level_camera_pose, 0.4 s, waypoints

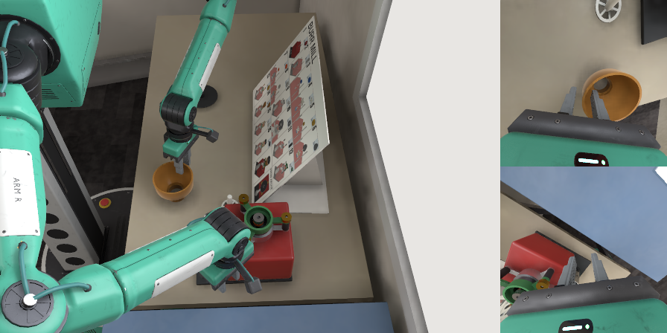R -44 964 426, 0 100 0, -70 -1 -71, 30. L -186 1070 820, -4 100 -8, -43 -9 -90, 29. Base. Camera 1887, 0 79 61, 100 0 0
R489741357500600500430499429030 L453767455496600492457491410029 B500500500

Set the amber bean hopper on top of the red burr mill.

R489741357500600499430499429030 L453767455495600493457491410000 B500501500
